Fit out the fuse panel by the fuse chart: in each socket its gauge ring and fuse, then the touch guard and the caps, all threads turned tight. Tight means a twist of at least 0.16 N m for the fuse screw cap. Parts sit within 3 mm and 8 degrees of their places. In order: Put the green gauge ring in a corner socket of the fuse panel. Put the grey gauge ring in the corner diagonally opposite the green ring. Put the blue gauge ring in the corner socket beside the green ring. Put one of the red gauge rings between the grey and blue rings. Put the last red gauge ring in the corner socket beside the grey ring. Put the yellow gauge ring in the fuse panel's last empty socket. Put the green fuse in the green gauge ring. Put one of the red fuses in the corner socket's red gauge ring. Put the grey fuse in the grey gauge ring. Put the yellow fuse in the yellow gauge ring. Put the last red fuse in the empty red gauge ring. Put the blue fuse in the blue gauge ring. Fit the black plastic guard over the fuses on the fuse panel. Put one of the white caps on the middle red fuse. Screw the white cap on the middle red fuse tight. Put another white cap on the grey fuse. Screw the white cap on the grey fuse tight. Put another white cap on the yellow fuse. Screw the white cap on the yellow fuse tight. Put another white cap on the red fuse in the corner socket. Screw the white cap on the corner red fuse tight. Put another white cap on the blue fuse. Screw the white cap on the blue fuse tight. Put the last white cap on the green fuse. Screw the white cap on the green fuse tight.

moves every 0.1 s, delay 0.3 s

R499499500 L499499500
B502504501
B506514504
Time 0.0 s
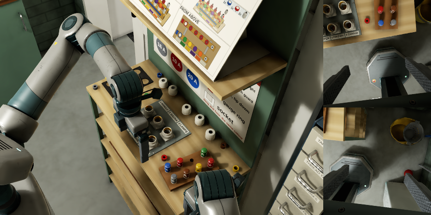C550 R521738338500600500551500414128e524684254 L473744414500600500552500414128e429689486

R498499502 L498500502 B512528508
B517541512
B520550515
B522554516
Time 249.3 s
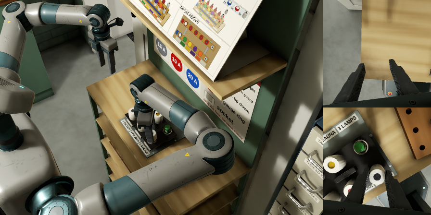C550 R486786452507600498465500406036e530709385 L439775533500600500570500429056e356720549

R500501498501571500500e499494499
R500501498501571500500
R500501498500571500500
R500501498500571500500
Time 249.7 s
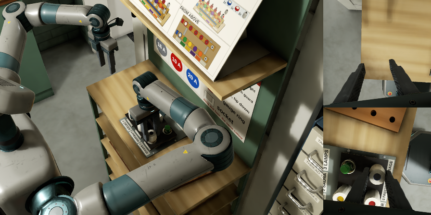C550 R486786452503600494412500453036e529707386 L439775533500600500570500429056e356720549

R500501498500571500500e500492495
R500501498500571500500
R500501498500571500500
R500501499500571500500
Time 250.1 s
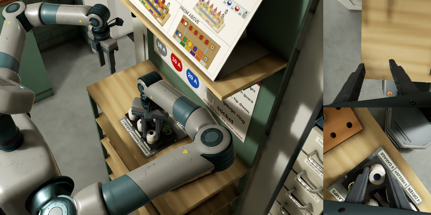C550 R485786452498600494406500534036e529705384 L439775533500600500570500429056e356720549

R500501499500569500500e499488493
R500501498500552500500
R500501498500529500500
hold
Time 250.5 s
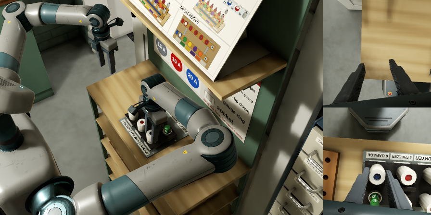C550 R485786452493600498472500596036e530700380 L439775533500600500570500429056e356720549

hold
R500501498500501500500
hold
hold
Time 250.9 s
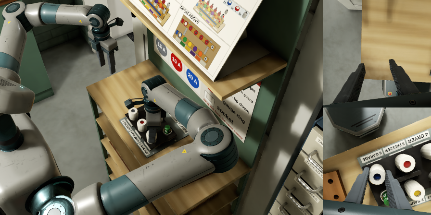C550 R485786452493600500496500600036e529698379 L439775533500600500570500429056e356720549

R500501498500500500511
hold
hold
hold
R499499499500492500500
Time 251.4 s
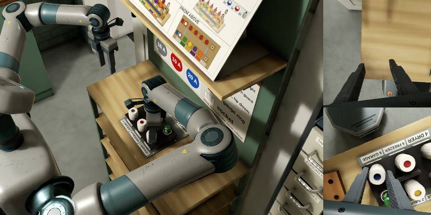C550 R485786452493600500497500600048e529698379 L439775533500600500570500429056e356720549

R499499499502471500500
R500498499503449499500
R501498499504436499500
R500498499505431499500e503513501
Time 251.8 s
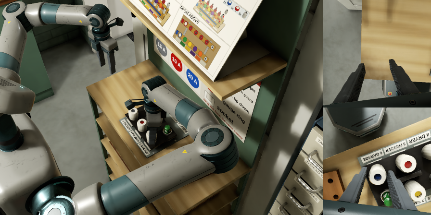C550 R485787452493600500486499599047e530699379 L439775533500600500570500429056e356720549

R500499499504430499500
R500498499504430499500
R500498498504430499500
R500498499504430500500e502511501
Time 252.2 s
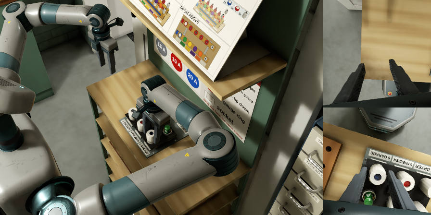C550 R485786452494600500420496560047e531704380 L439775533500600500570500429056e356720549

R500499498503430499500
R499499499503430499500
R499499499503430499500
R500499499503430499500
